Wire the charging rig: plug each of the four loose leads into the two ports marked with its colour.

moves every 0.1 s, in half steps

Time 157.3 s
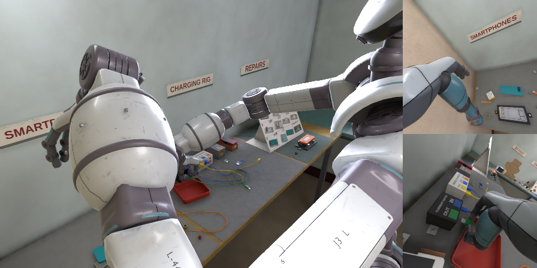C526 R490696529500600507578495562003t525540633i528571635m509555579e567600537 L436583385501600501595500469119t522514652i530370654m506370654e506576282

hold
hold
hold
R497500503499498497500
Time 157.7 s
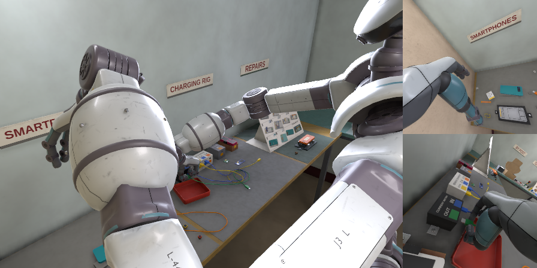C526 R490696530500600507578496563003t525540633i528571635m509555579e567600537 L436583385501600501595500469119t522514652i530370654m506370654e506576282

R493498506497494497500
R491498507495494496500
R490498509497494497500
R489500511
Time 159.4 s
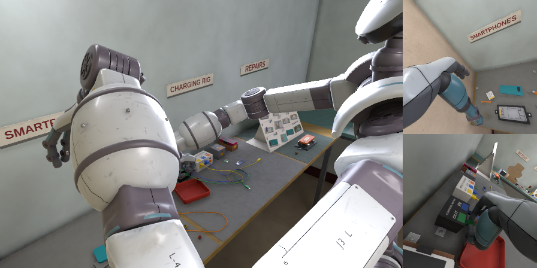C526 R486695533502600506575495566002t523540632i527572635m509555579e564600535 L437583385500600501595500469119t522514652i530370654m506370654e506576282

hold
hold
R496506505498500499500t502505498i501494497
R497504501t501500500i500499500
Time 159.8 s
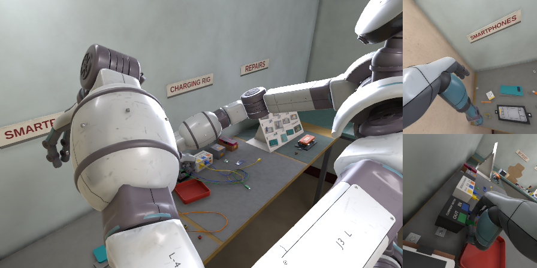C526 R486695534502600506575495566002t523540633i528572636m509555579e564600535 L437583385500600501595500469119t522514652i530370654m506370654e506576282

R498502499t501499500i500501500e497494501
hold
R503502497498500499500t500499499i500500499
R507502492i500500499
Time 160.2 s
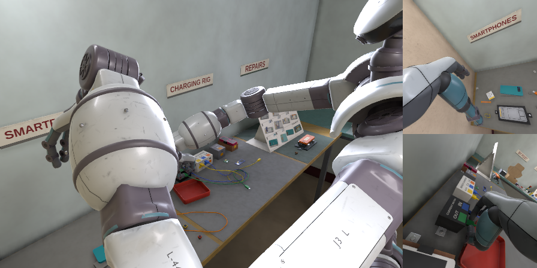C526 R486695533503600505575495566005t523539633i527574636m509555579e564599535 L436583385501600501595500469119t522514652i530370654m506370654e506577282

R517504485496502499500t500495500i499504499
R521504480
R519504484496502499500t500498500m500500501
R511502489t501501500i500503500m500499506
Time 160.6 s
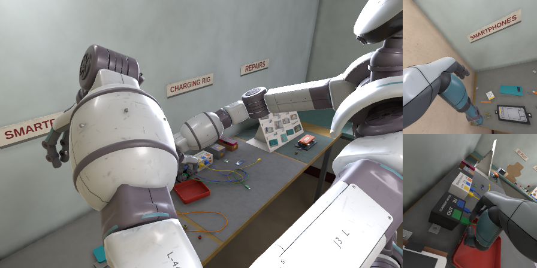C526 R489696530503600503576495565011t523535632i526578635m509555579e566600537 L437583385501600501595500469119t522514652i530370654m506370654e506577282

R507502494t501502500i500502500m500500507
Rt501502501m500500507
Rm500500507
Rm500499506
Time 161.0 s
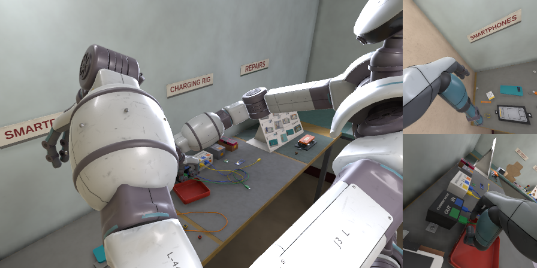C526 R490696529504600503576495565009t524537633i526580635m509555588e567600537 L436583385501600501595500469119t522514652i530370654m506370654e506576282

hold
Rt500503500i500497500m500500502
R500498500t500504500i500495500
R500498500502500501500t500504500
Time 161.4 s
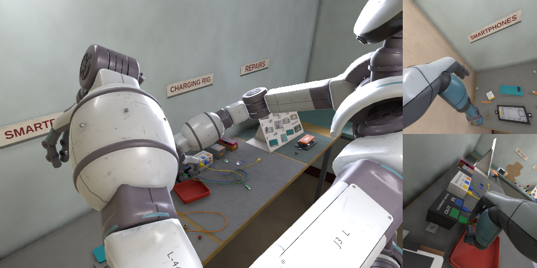C526 R490696529504600503576495565005t524540633i526577635m509554593e567600537 L436583385501600501595500469119t522514652i530370654m506370654e506577282

Rt500503500i500495500
R500500500t500503500i500495500
Rt500503500i501495500
R497500501t500503500i501495500
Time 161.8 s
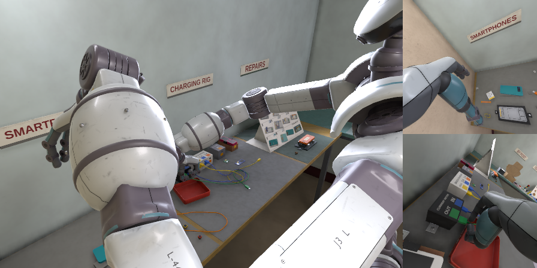C526 R490696529503600504576495565000t524543633i527571635m509554593e567600537 L436583385501600501595500469119t522514652i530370654m506370654e506577282

R497500503t500504500i501495500
R493500506t500504500i500496500
R493500508t500504500i500495500
R490500509t500505500i500495499
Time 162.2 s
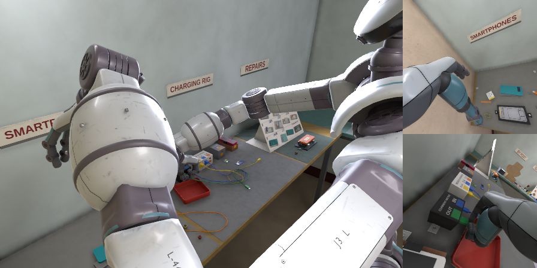C526 R489696530503600503576495565000t523547634i528566636m509554593e566600536 L437583385501600501595500469119t522514652i530370654m506370654e506577282

R490500509t501505499
R487500512t502506499i501496498
R486500514t502506499
R483500515t502503498i501496497
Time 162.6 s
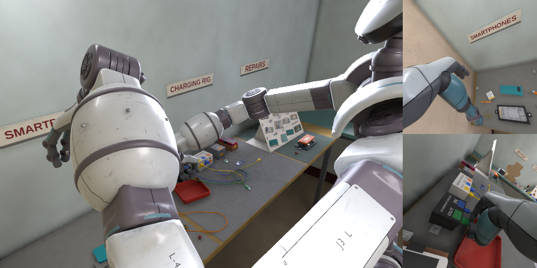C526 R489696531503600503576495565000t522550634i527568637m509554593e566600536 L437583385500600501595500469119t522514652i530370654m506370654e506577282

R483502517t503507496i502491495m500500497
Rt504511493i503487492m500499496
R488500514t505512493i503485491m500500496
Rm500500496
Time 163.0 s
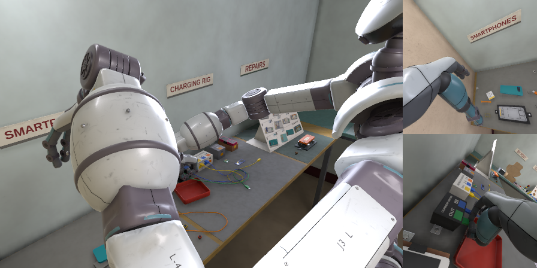C526 R488696531503600504576495564000t522551633i529568637m509554589e565600535 L437582385500600501595500469119t522514652i530370654m506370654e506577282

Rm500500496
Rm500500496
Rm500500496
Rm500500496
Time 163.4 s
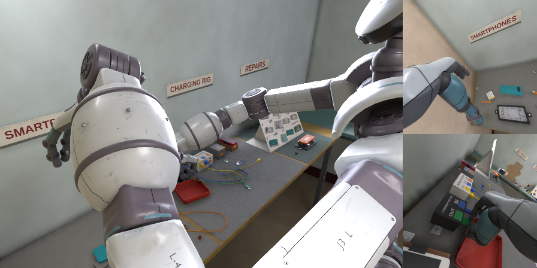C526 R488696531503600504576495564000t522551633i529568637m509554584e565600535 L437582385500600501595500469119t522514652i530370654m506370654e506576282

R487500512t504510494i501487492m500500498
R493500506t503503497i500494495m500500503e497490501
R499500502t503494500i500504498m500500508
R499500502t503490501i499508499m500500508
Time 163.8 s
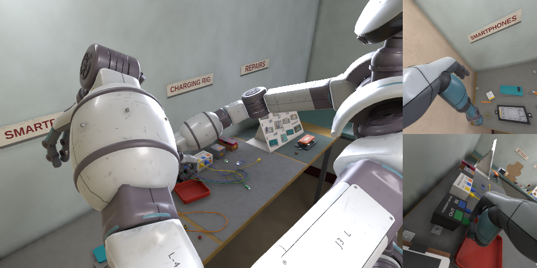C526 R488696531503600504576496565000t522549633i527568636m509554586e565599536 L437583385500600501595500469119t522514652i530370654m506370654e506576282

R499500502t503490501i499508500m500500503
R503498497t503492500m500501504
R507498494498498499500t503494500
R509498493t501498500
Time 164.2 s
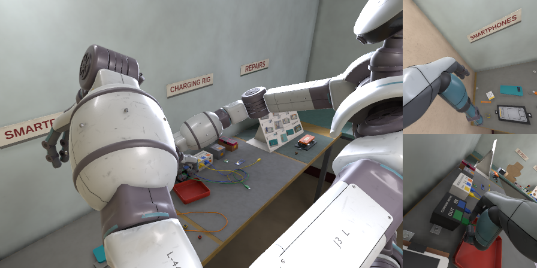C526 R488695531503600504576495565005t525539633i526576636m509554591e566599536 L436583385501600501595500469119t522514652i530370654m506370654e506577282

R509500493t499501500
Rt499503500
Ri500499500
hold
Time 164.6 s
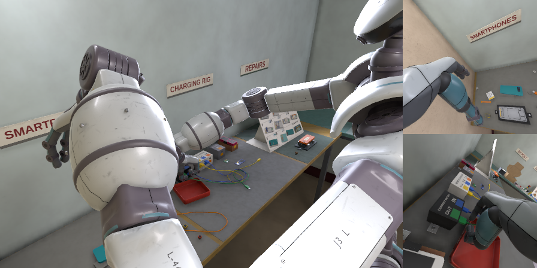C526 R490696530503600503576496565004t524540633i526576636m509555593e567600537 L436583385501600501595500469119t522514652i530370654m506370654e506577282

hold
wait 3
R497496501
hold
R500498500
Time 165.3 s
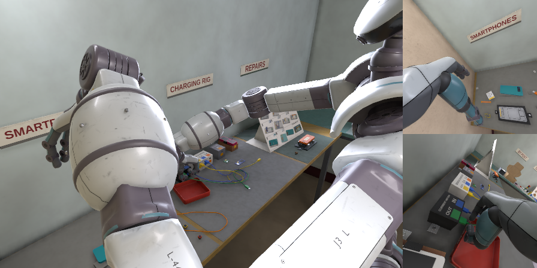C526 R489695530503600503576496565004t524541633i526576636m509555593e567599537 L436583385501600501595500469119t522514652i530370654m506370654e506577282

hold
hold
R503488499t500499500i500501500
R510478496t500495500i500505500
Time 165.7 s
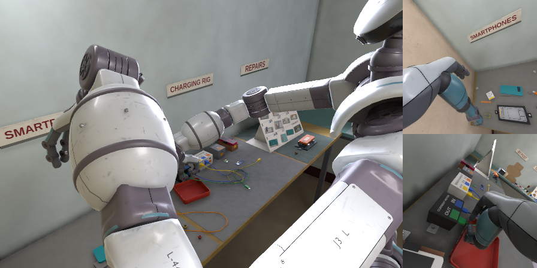C526 R490694530503600503576496565005t524540633i526576636m509555593e567599537 L436583385501600501595500469119t522514652i530370654m506370654e506577282

R523462492500490500500t500492500i499508499
R532456489500480500500t500491501i499508499
R535458493500470500500t500495500e535464542
R535466494498464499500e536462540
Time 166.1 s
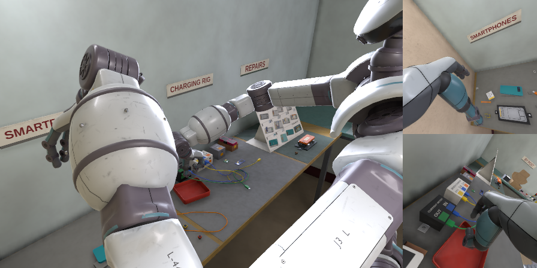C526 R496686528502600504565496576018t524531634i525585635m509555593e572594544 L437583385501600501595500469119t522514652i530370654m506370654e506576282

R534476496498460499500e536466538
R532480496498460499500t500499500e537470536
R531484497500460500500
R530484499500460500500
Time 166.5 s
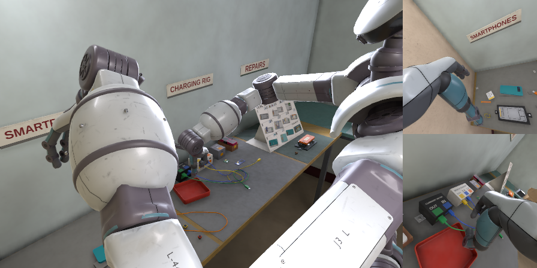C526 R502682527501600504540496591019t524531633i525585635m509555593e580588552 L436583385501600501595500469119t522514652i530370654m506370654e506577282

R533486498500460500500
R535486499498458499500
R537488500498458499500e545468533
R537488500500460500500e546468531
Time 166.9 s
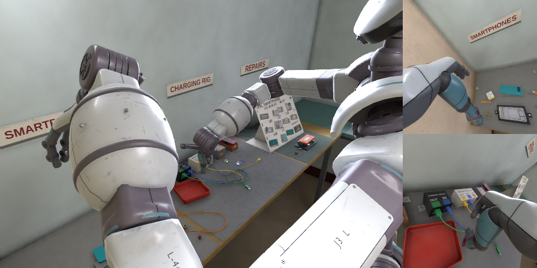C526 R509680527501600504516496599019t524531633i525585635m509555593e589582558 L437583385501600501595500469119t522514652i530370654m506370654e506576282

R538492498500460500500e549472528
R537492500500460500500e555476529
R539492500498460499500e558476528
R540496501498460499500e560478528
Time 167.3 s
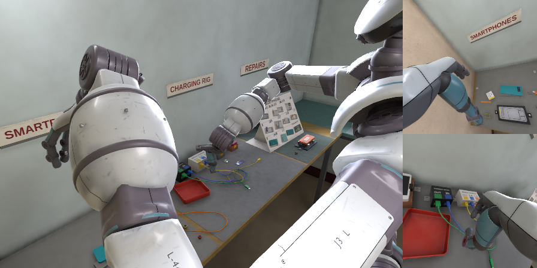C526 R517678527500600504484496599019t524531633i525585635m509555593e599577564 L436583385501600501595500469119t522514652i530370654m506370654e506576282

R539494500497460501500e563476525
R539498500499460502500e566478524
R539496500499458502500
R540502501498458499500
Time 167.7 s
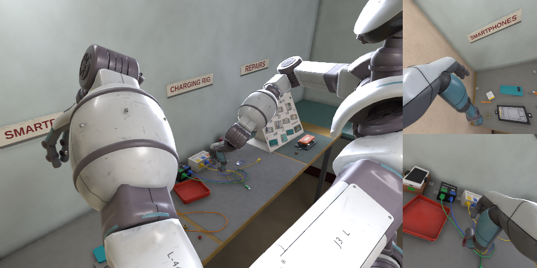C526 R525677527499600503456497590019t524531633i525585635m509555593e612573569 L436583385501600501595500469119t522514652i530370654m506370654e506576282

R540500501498460499500
R538500502500460500500
R540504503500460500500e574482515
R538506502497460501500e575480511
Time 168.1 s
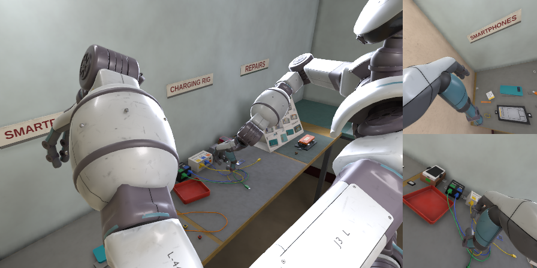C526 R532678527499600503435497576019t524531633i525585635m509555593e626570572 L437583385501600501595500469119t522514652i530370654m506370654e506576282

R538506502497460501500e581490509
R536504502498458499500e591504504
R538510502498458499500
R533506503497460501500
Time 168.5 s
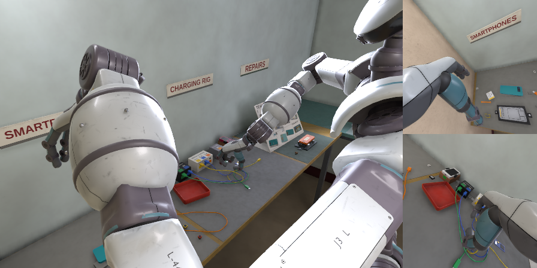C526 R539679527499600502416498554019t524531633i525585635m509555593e643569574 L436583385501600501595500469119t522514652i530370654m506370654e506576281

R535512503497460501500e577502496
R532512502499460502500e573504495
R531514504500460500500e562498495
R529512503498460499500e552490495
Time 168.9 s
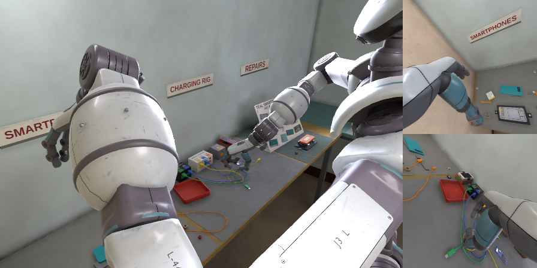C526 R547682528498600502403498525019t524531633i525585635m509555593e657569573 L436583385500600501595500469119t522514652i530370654m506370654e506576282

R529518503498458499500e548498493
R526518504497458501500e542498493
R525516503498460499500e530496495
R523518503498460499500e519494497
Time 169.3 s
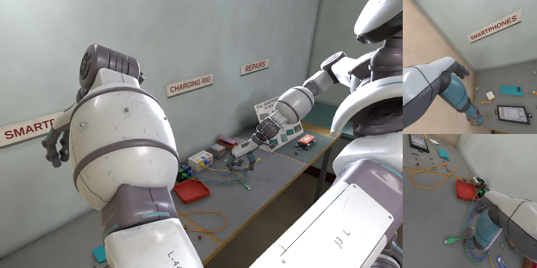C526 R552685528498600501400498500019t524531633i525585635m509555593e665568572 L437583385500600501595500469119t522514652i530370654m506370654e506576282

R521522502498460499500e512500498
R519522501498460499500e503498499
R517526500498460499500e488494502
R513526501498460499500e465480507
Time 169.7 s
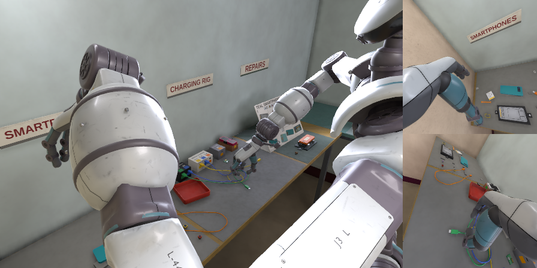C526 R556690528499600499405498468019t524531633i525585635m509555593e666568572 L437583385500600501595500469119t522514652i530370654m506370654e506576282

R513532501500464500500e451476510
R508532501501468498500e449480510
R506526502501478498500e465490506
R502516501500486500500e478500502
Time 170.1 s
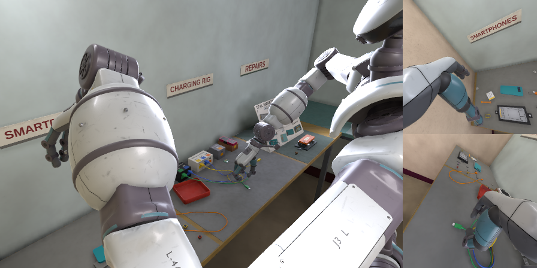C526 R557695529499600499412499452019t524531633i525585635m509555593e657564573 L436583385500600501595500469119t522514652i530370654m506370654e506576282

R505512498498492499500
hold
hold
hold
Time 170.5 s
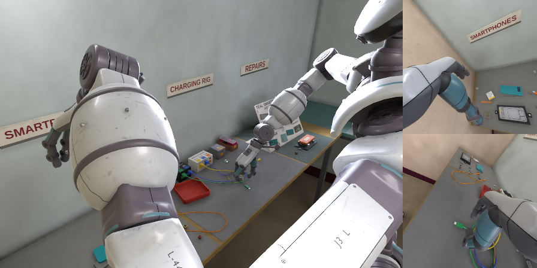C526 R558696528499600499414499449019t524531633i525585635m509555593e656564573 L437583385501600501595500469119t522514652i530370654m506370654e506576282

hold
R500506500t500503500i500497501
R500514500502500501500t500505500i501496501e498512499
R500528500i501495500e496524499
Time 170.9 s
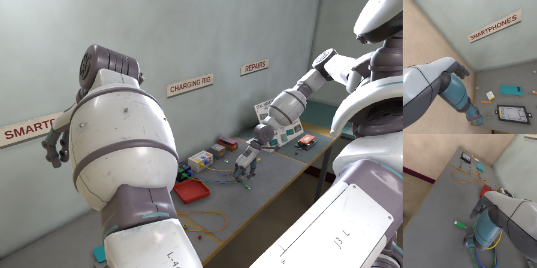C526 R558698528499600499414499449014t524534634i526582636m509555593e655565573 L436583385501600501595500469119t522514652i530370654m506370654e506576282

R500538500t500503500i501496500e496532499
R500538500e492528499
R500532500t500502500i500499500e494526498
R497522501t500499499i500498499e499520497
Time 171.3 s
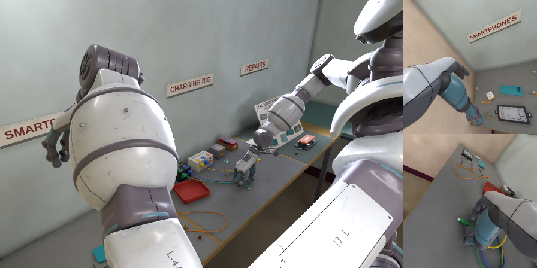C526 R558705528499600499414499449009t525537634i527579636m509555593e654571573 L436583386501600501595500469119t522514652i530370654m506370654e506576282

R503520499t500504497i501493497m500499498e501518498
Rt500501500i499500500m499500500
R502506501t500502500i500499500
Rt500504500i500498500m500500496
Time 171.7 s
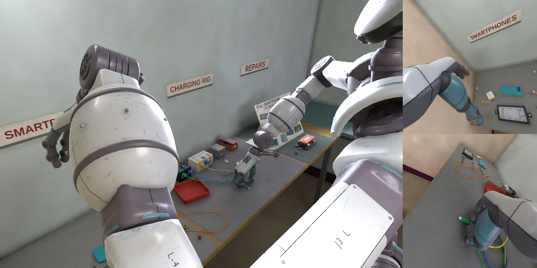C526 R558706528499600499414499449005t524539632i527575633m508555592e654573573 L437583385501600501595500469119t522514652i530370654m506370654e506577282

hold
Rt500502500i500499500
Rt500503500i500496500m500500496
Rt501505499i501494499m500500496e505510498
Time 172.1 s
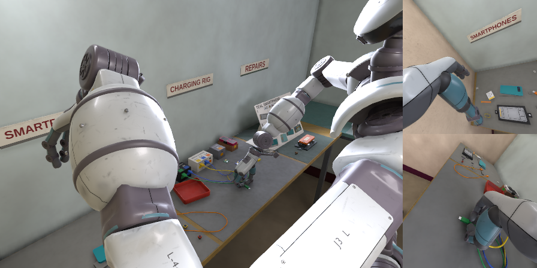C526 R558707528499600499414499449000t524543631i527571633m509554586e654573573 L436583385501600501595500469119t522514652i530370654m506370654e506577282

R502506501t501506499i501494499m500500496
Rt501505499i501495499m500500496
Rt500504499i500496500m500500496
Rt500504499i500496500m500500497
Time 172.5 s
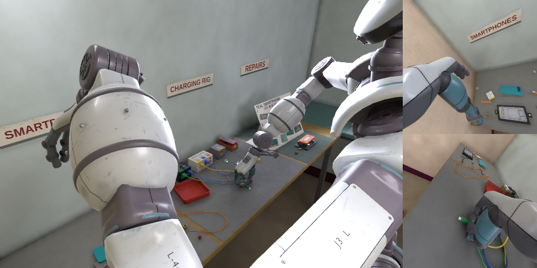C526 R558707528499600499414499449000t525547631i528567632m509554581e655574573 L437583385501600501595500469119t522514652i530370654m506370654e506577282

Rt500505499i501496499m500501498
Ri501495499m500501498
hold
Rt500505498
Rt500506498i501494498
hold
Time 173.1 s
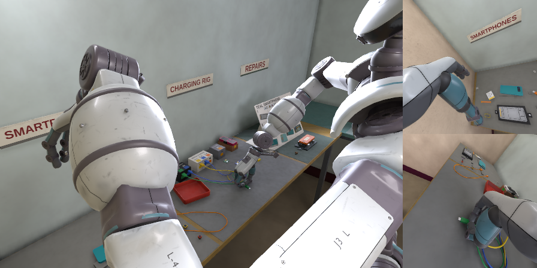C526 R557707528499600499414499449000t525548632i528566633m509555578e655574573 L436583385501600501595500469119t522514652i530370654m506370654e506577282

hold
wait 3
R503502499
R503496499
R502482501e523502496
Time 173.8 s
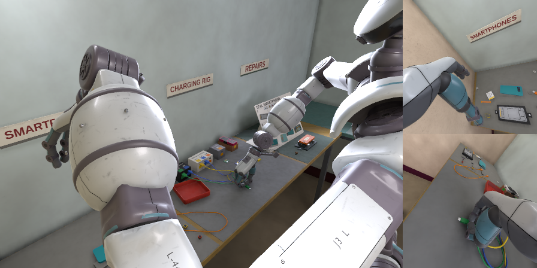C526 R558706528499600499414499449000t525548632i528566634m509555578e655574573 L436583385501600501595500469119t522514652i530370654m506370654e506577282

R501462503i500495498e539500494
R502454501t500503499i500497499e541496495
R503460499
R500476500t500503499i500498499
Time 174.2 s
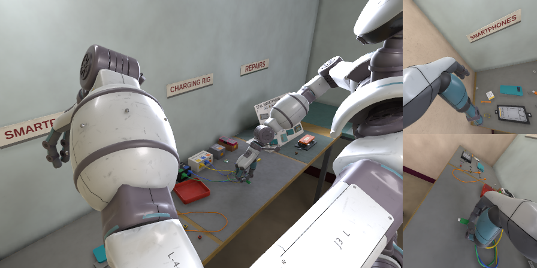C526 R558698528499600500414499449000t525547633i528566634m509555578e663574572 L437583385501600501595500469119t522514652i530370654m506370654e506577282

Rm500500501
hold
hold
R500500500
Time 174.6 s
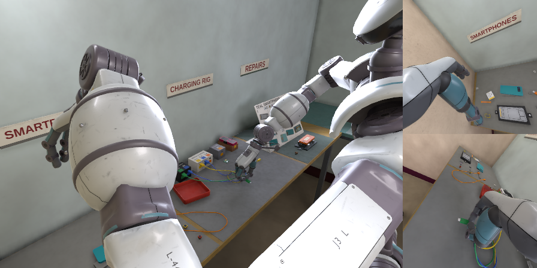C526 R558697528499600499414499449000t525548633i528566634m509555579e663573572 L436583386501600501595500469119t522514652i530370654m506370654e506577282

R501498498
R497496497500504500500
R494492493500508500500
R490484487500516500500
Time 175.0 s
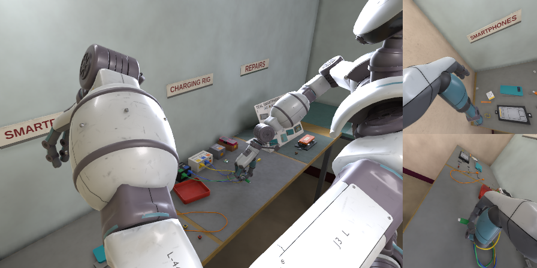C526 R557696528499600499412499452000t525548633i528566634m509555579e663573572 L436583385501600501595500469119t522514652i530370654m506370654e506577282

R488476482500524500500e522514494
R483470478500532500500e530524490
R482468475498536499500i501497499
R478466474499540502500t500504498i501496498
